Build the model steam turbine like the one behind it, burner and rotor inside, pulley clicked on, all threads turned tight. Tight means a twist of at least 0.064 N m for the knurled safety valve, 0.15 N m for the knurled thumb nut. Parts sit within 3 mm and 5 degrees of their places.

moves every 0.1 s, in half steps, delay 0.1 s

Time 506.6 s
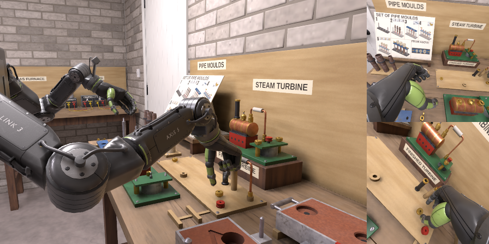C511 R524573422501600501577499564018t515524625i515570626m506543574r490540566l479539560e456544351 L444538501545577454429500430062t515492624i521415625m504414626r487414622l472412609e346542535

hold
R498498498
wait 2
R498510498
R498522498502500498500
R496530498
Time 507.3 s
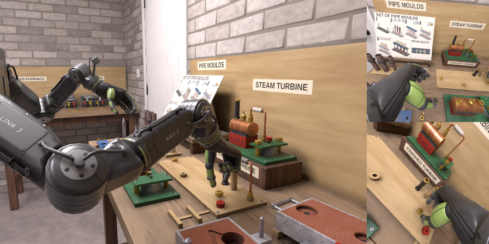C511 R524575422501600501577498564018t515523625i515570626m506543574r490540566l479539560e455545351 L444538501545577454429500430062t515492624i521415625m504414626r487414622l472412609e346542535

R496528498
R498522498
R498516500
R498508500
hold
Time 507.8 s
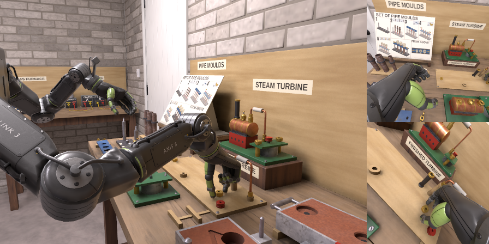C511 R524581422502600502577498564018t515523625i515570626m506543574r490540566l479539560e454547350 L444538501545577454429500430062t515492624i521415625m504414626r487414622l472412609e346542535

hold
Rt500507500i500494500
hold
Rt500507500i500493500
Rt500506500i501493500
Rt500505500i501493500
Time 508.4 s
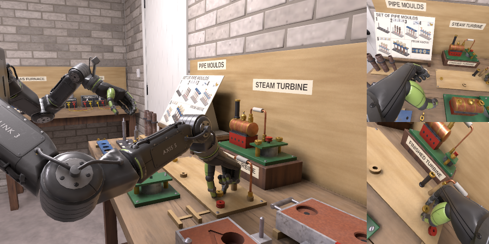C511 R524582422502600502577498564009t515529625i515565626m506543574r490540566l479539560e454547351 L444538501545577454429500430062t515492624i521415625m504414626r487414622l472412609e346542535

Rt500502499i500497499
Rt501506498i501493498m500500499r500500499l500500499
Rt501510496i501490496m500500497r500500497l501500497
R498494498
R498478498t501511497m500500497r500500497l501500497
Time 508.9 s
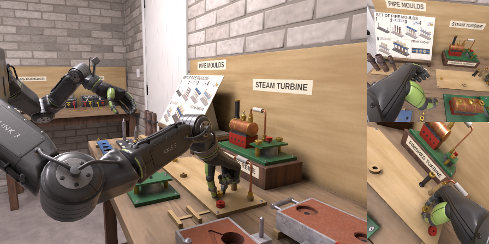C511 R524582422502600502577498564007t515531625i515562626m506543573r490540565l479539559e454547351 L444538501545577454429499430062t515492624i521415625m504414626r487414622l472412609e346542535

R500458498t501510498m500500497r500500497l500500498
R500438500m500500497r500500497l500500498
R498422500m500500497r500500497l500500498
R498408500
R492406499500498502500m500500497r500501497l500501498
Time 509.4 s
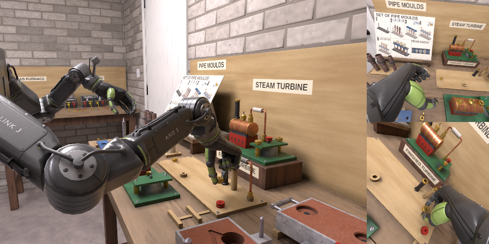C511 R524569422502600502577497564007t515531625i515561625m506544568r490540560l479540555e456543350 L444538501545577454429500430062t515492624i521415625m504414626r487414622l472412609e346542535

R462428501500492502500
R427460503500486500500m500500497r500501498l500501498
R405488505500480500500e484510464
R399500506500474500500m500501498r499501498l500501498
R399510506500470500500
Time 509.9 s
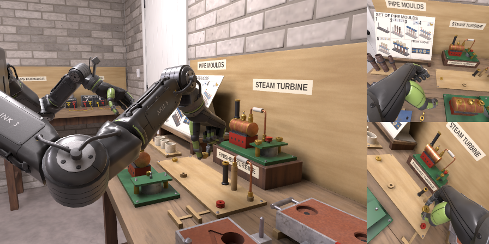C511 R511554423502600502570497571007t515531625i515561625m507544564r490541557l478541552e457540346 L444538501545577454429499430062t515492624i521415625m504414626r487414622l472412609e346542535

R399516506500470502500
R401518506500470502500
R403520507500470502500
R413522506500474502500
R423522505500480502500
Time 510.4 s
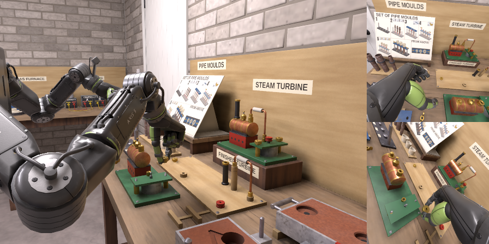C511 R484558425502600502548498588007t515531625i515561625m507545563r490542556l478542551e451545338 L444538501545577454429499430062t515492624i521415625m504414626r487414622l472412609e346542535

R433522504500484500500
R445522502502488500500
R460524501502492500500
R474526499500494502500
R488520499
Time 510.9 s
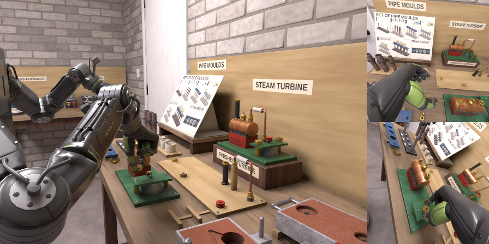C511 R467565426502600502535497594007t515531625i515561625m507545563r490542556l478542551e446549334 L444538501545577454429500430062t515492624i521415625m504414626r487414622l472412609e346542535

R496512500
R498506500
hold
hold
hold
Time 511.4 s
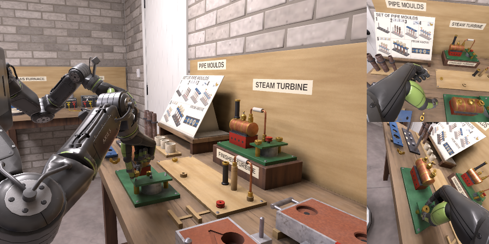C511 R466569426501600502534498594007t515531625i515561625m507545563r490542556l478542551e445550334 L444538501545577454429500430062t515492624i521415625m504414626r487414622l472412609e346542535

R498500500
R500500502
R500502502
R498506502
R498508500
R498508498
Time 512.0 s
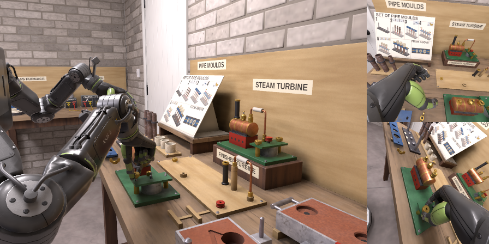C511 R466570427500600502534498594007t515531625i515561625m507545563r490542556l478542551e444550334 L444538501545577454429500430062t515492624i521415625m504414626r487414622l472412609e346542535

R500506498
hold
R498498498
hold
hold
hold
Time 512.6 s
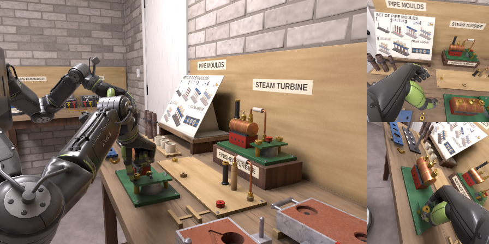C511 R466571427501600502534498594007t515531625i515561625m507545563r490542556l478542551e444551334 L444538501545577454429499430062t515492624i521415625m504414626r487414622l472412609e346542535

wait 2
R500496498t501507498i501494499r500501500
R500494498498500498500t500502500i500499500r500501500
Rt500498500i500501500r500499500
Rt500496500i500503500r500499500
Rt500496500
Ri500502500
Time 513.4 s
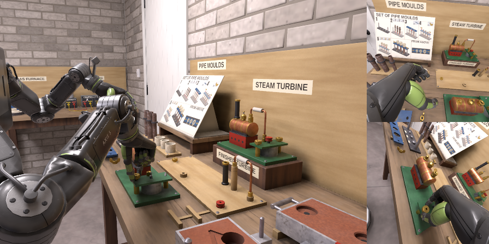C511 R466571427502600501534498594010t515529625i515564626m507545563r490541556l478542551e444551334 L444538501545577454429500430062t515492624i521415625m504414626r487414622l472412609e346542535

Rt500499500m500499504r500500503l500499501
Ri500501500m500500505r500499503l501498505
Rt499507500i500494500m500499510r500499510l501498509
Rr500499508
Rt500506500i501493500
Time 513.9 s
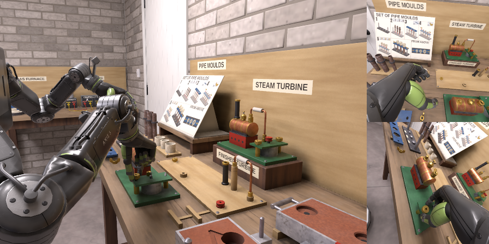C511 R466571427502600501534498594012t515528625i515565626m507544569r490540561l479539556e444551334 L444538501545577454429500430062t515492624i521415625m504414626r487414622l472412609e346542535

Rt501504499i501496499l500500501
Rt501508497i501492497m500500499r500501499l500500498
Rt501510496i501490496m500500497r500500497
Rt501510497l501500497
Rm500500497r500500497
Rm500500497r500500497l501501497
Rm500500497r500500497
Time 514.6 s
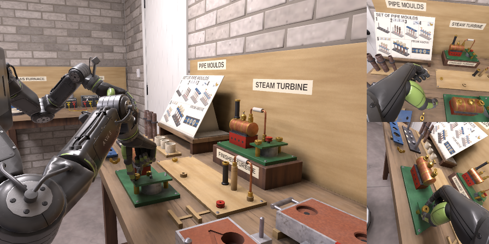C511 R466571427502600501534498594007t515531624i515561625m507544571r490540563l479539557e444551334 L444538501545577454429499430062t515492624i521415625m504414626r487414622l472412609e346542535

hold
Rm500500497r500500497l500500498
hold
hold
Rm500500497r500501498l500501498
hold
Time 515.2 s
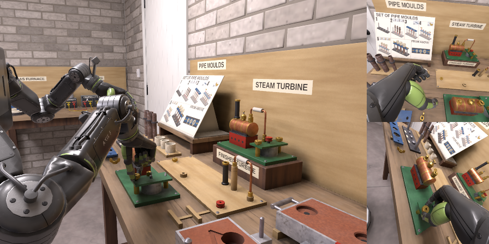C511 R466571427502600501534498594007t515531624i515561625m507544566r490540558l479540553e444551334 L444538501545577454429500430062t515492624i521415625m504414626r487414622l472412609e346542535

hold
Rm500501498r500501499l500501499
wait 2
Rt501504499i501496499m500499502r500499501l500499501
Rt500496500i500504500m500499503r500499502l500499502
Rt498495500i501505500m500499504r500499503l501499503
Rt494497500i506503500r500500503
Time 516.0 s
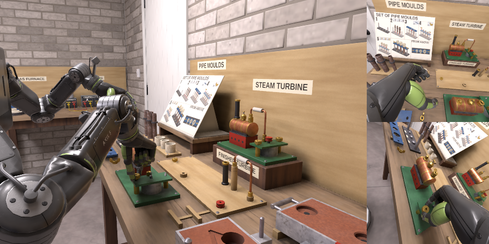C511 R466571427502600501534498594008t515530624i516563626m507544564r491541557l478541552e444551334 L444538501545577454429500430062t515492624i521415625m504414626r487414622l472412609e346542535

Rt489502500i511498500m500500502
Rt487506500i512494500m500500502r500500502l500500501
Rt491507500i508493500l500500501
Rt498508500i501493499m500500502r500500502l500500501
Rt505510499i496491498
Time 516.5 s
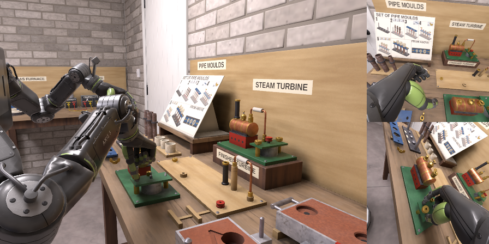C511 R466571427502600501534498594004t501532625i529560626m507543568r491540561l479541555e444551334 L444538501545577454429500430062t515492624i521415625m504414626r487414622l472412609e346542535

Rt508510499i494490497l500500501
Rt509506499i496493498
Ri496494498
Rt509505499m500500501
Rt509506498i495494497
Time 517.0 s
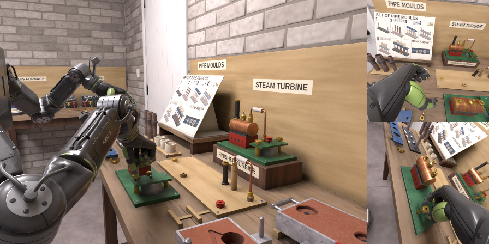C511 R466571427502600501534498594000t504535624i526557626m507544569r491540562l478541556e444551334 L444538501545577454429500430062t515492624i521415625m504414626r487414622l472412609e346542535

Rt510506498i495493497r500499501
Rt511507498i495493497
Rt510508497i495492497
Rt509510497
Rt508510497
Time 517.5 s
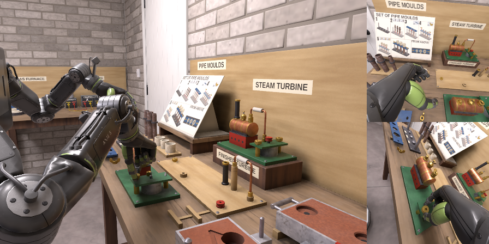C511 R466571427502600501534498594006t512531625i518561626m507544570r491539563l478541556e444551334 L445538501545577454429499430062t515492624i521415625m504414626r487414622l472412609e346542535

Rt504499500i499501500l501500501
Rt503496500i499504500
Ri499505500
Rt496497500i502503500
Rt489500500i508500500
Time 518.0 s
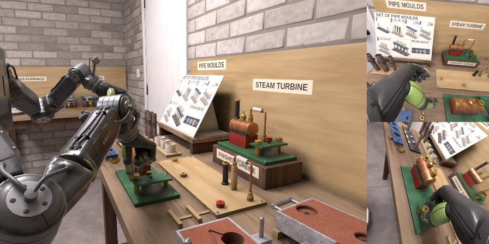C511 R466571427501600501534498594011t517528625i515565626m507544570r491539563l479541557e444551334 L444538501545577454429500430062t515492624i521415625m504414626r487414622l472412609e346542535

Rt486504500i513495500
Rt487507500i512493500
Rt495508499i505493499
Rt503510499i498491498
Rt508511499i494490497
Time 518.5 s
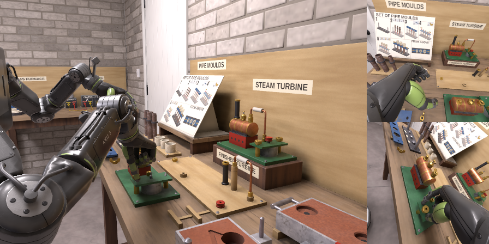C511 R466571427501600501534498594004t500533625i530559626m507544570r491539563l479541557e444551334 L444538501545577454429500430062t515492624i521415625m504414626r487414622l472412609e346542535

Rt509506500
Ri496494498
Rt509505499i496494498
Rt509506499i495494498
Rt510506498i495494497
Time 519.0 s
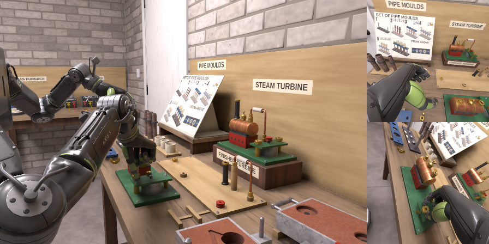C511 R466570427502600501534498594001t505535625i526557625m507544570r491539563l479541557e444551334 L444538501545577454429500430062t515492624i521415625m504414626r487414622l472412609e346542535

Rt510507498i495493497
Rt510508497i495492497
Rt510509497i496492497
hold
Rt504500500i498501500
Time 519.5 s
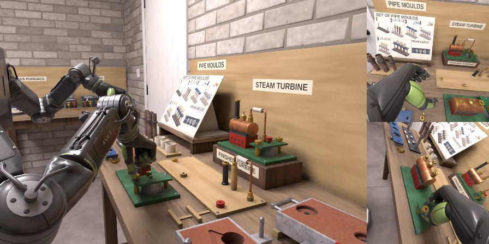C511 R466571427502600501534498594006t513531625i517561626m507544570r491539563l479541557e444551334 L445538501545577454429499430062t515492624i521415625m504414626r487414622l472412609e346542535

Rt502497500i498503500
Rt502496500i499505500
Rt499497500i501503500
Rt493499500i507501500
Rt487503500i512497500
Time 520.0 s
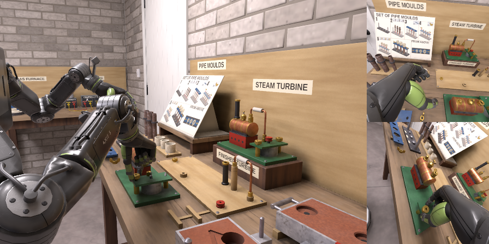C511 R466571427502600501534498594012t516527625i515566626m507544570r491539563l479541557e444551334 L444538501545577454429500430062t515492624i521415625m504414626r487414622l472412609e346542535

Rt486506500i513494500
Rt491507499i507493499
Rt499509499i500492499
Rt506510499i495490498
Rt508510499i494490498
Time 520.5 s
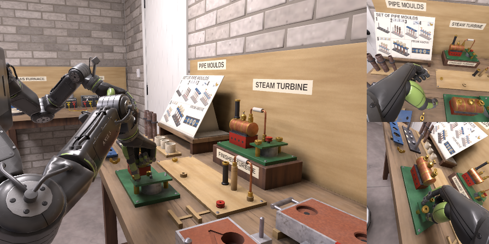C511 R466571427502600501534498594002t501534624i529558625m507544570r491539563l479541557e444551334 L444538501545577454429500430062t515492624i521415625m504414626r487414622l472412609e346542535

Rt509506500i496493498
Ri496494497
Rt510505499i496494497
Rt510506498i495494497
Rt511506497i495493497
